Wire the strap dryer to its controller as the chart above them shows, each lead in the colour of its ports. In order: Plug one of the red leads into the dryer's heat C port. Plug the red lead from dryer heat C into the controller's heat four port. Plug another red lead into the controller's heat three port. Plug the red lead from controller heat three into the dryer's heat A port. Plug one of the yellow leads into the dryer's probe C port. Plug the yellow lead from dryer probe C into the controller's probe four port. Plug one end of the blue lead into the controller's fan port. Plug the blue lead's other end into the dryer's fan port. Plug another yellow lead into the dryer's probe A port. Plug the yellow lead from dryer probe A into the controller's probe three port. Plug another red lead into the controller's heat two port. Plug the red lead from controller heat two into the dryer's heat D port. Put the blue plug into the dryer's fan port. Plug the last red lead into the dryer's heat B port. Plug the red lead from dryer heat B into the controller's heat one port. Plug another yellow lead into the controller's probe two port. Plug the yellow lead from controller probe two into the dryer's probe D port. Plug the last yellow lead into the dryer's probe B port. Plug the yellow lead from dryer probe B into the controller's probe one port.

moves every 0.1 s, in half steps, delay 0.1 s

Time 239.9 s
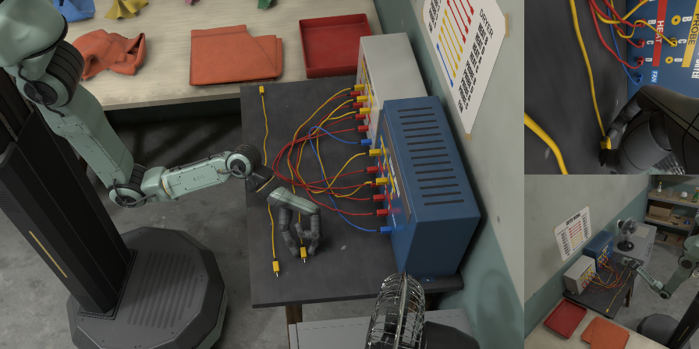C553 R504797420506564423600501508008t519537648i521575650m508553590r487548579e391788466

hold
hold
Rt500502500i500497500
Rt501504500i501496500
hold
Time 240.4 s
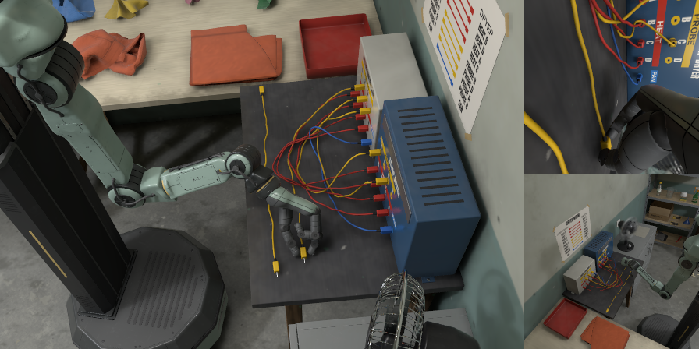C553 R504797420506564423600501509006t519539648i521574650m508553590r487548579e391788466

Rt500503500i500495500
Rt500503501i501494500
Ri501493500
Ri501492499
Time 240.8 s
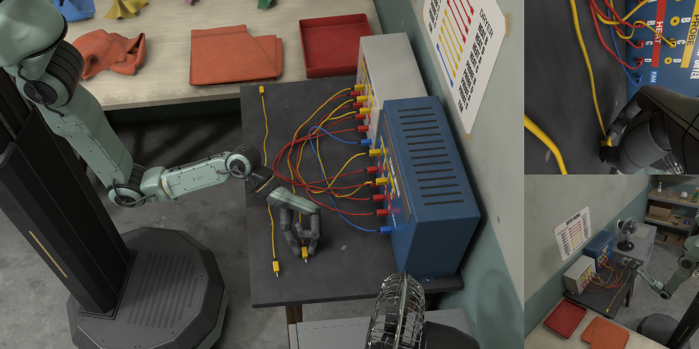C553 R504797420506564423600500509002t519541649i521573651m508553590r487548579e391788466

Rt501506498i502491497m500500499
Rt502512495i503485494m500499496r500500497
Rt502518493i504479492r500500496
Rm500500496
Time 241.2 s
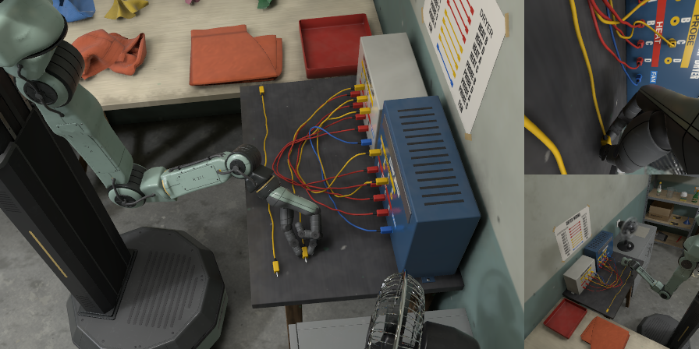C553 R504797420507564423600500509000t520544648i521571651m508552587r487548577e391788466

Rm500500496r500500497
Rm500500496r500500497
Rt502515495m500500496r500500497
R497502501m500500496r500501497
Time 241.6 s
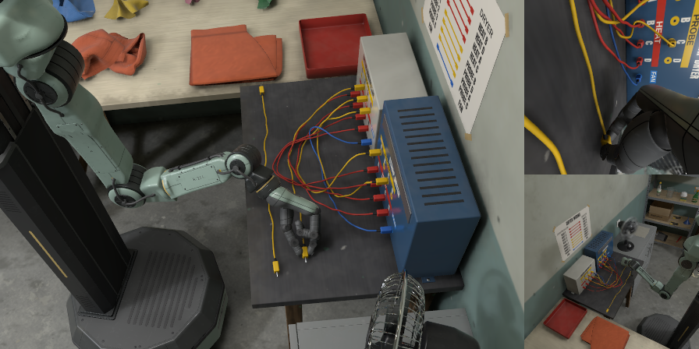C553 R504797420507564423600500509000t519544648i522571651m508552582r487548573e391788466

R497492501m500500496r500501497
R502480501502492501500
R505472503500480500500t501511497i501486495m500501497r500501497
R507472504500472500500t502509497i501488496
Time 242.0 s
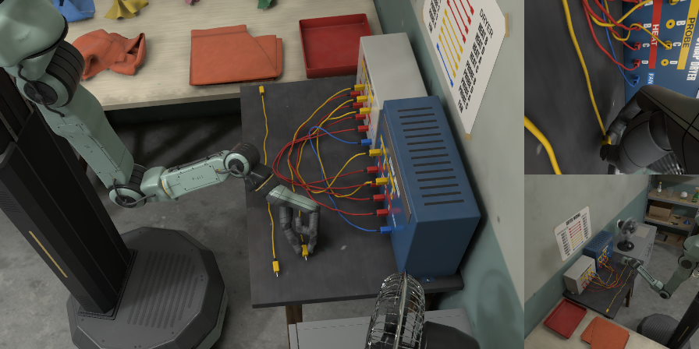C553 R505794421512564424599501516000t519543648i522570651m508553578r487549570e391788466

R513474506500468500500t502511496i502486495m500501498r500501498
R518476509500466500500t503514496i503485495r500502499
R523480512500466500500t502516495i502483494
R525482513500466500500t502518494i502482493
